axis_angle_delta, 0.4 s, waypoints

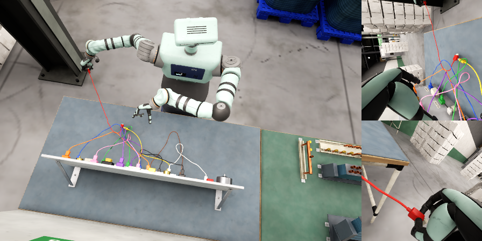R 11 -711 24, 15 7 -99, 46 -89 0, 2, tips 15 28 91, 16 48 92, 5 38 53. L 398 -209 251, 69 -13 -71, 18 98 0, 60, tips 13 10 103, 13 -89 104, 5 -37 62. Base. Camera 764 1 1290, -36 0 -93, -15 99 6

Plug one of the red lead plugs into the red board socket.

right position: -1.0 -0.3 -0.1; rotation: -0.06 0.10 0.99 0.3; gripper: 0.0; thumb: 0.3 2.5 -1.9; index: 0.6 -2.5 -2.4; middle: 0.0 0.0 0.0
left position: 0.0 0.0 0.0; gripper: 6.1; thumb: 0.0 0.0 0.1; index: 0.0 0.1 0.0; middle: 0.0 0.0 -0.1
base: 0.0 0.0 0.0
